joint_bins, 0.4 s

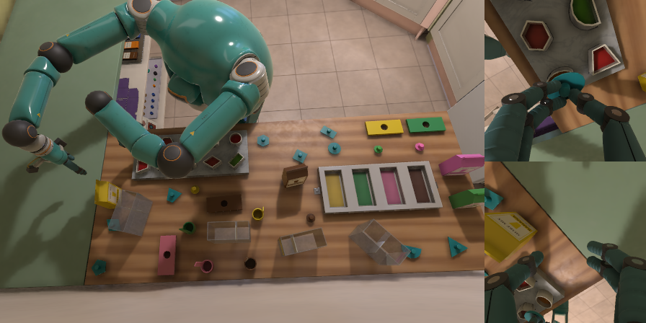R joints 102 41 -64 67 -92 98 -47, 593 -112 999, 2 1 -100, 8 -100 -1, 59, tips 0 -38 146, 12 37 147, -12 37 147. L joints 108 32 -74 101 -83 90 105, 389 -44 968, -1 1 -100, 98 22 -1, 5, tips 0 13 145, 12 -13 147, -12 -5 145. Torso joints 453. Base. Camera 433 573 1841, -24 -27 -93, -64 77 -6

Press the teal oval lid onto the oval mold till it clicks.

128 128 128 127 128 129 128 120 128 128 128 128 128 128 128 128 128 126 122 124 128 122 124 134 0 128 128 128 128 128 128 128 128 128 128 128 128 128
